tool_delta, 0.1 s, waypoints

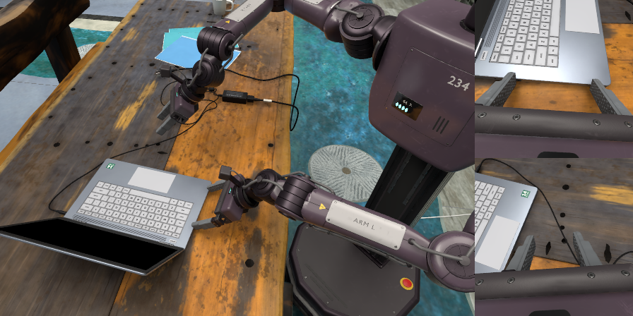R -201 626 716, -67 74 -9, -13 0 99, 55. L -66 707 489, -74 64 19, 25 0 97, 110. Camera 728, 2 73 68, 100 -2 0

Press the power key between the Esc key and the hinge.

R500499500 L506483476500499501460
